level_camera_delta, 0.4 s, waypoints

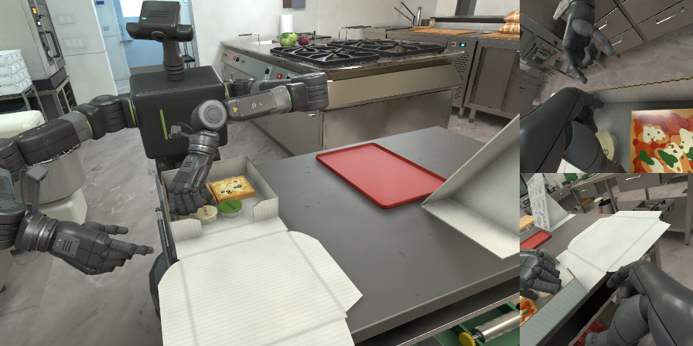R -273 398 512, 51 55 67, 76 7 -64, 51, tips 15 2 124, 15 92 125, 6 44 74, -10 40 66, -22 39 60. L -171 410 609, 13 99 -8, 55 0 84, 71, tips 15 12 123, 15 -105 124, 6 -43 74, -10 -41 66, -22 -39 59. Base. Camera 1279, -3 46 89, 100 6 0

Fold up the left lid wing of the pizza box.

R508531500503499498499t501500500i500500500m500500501r500500500l500500500 L503499507499510500501t500500500i500499500m500500500r500500499l500500500 B500500500
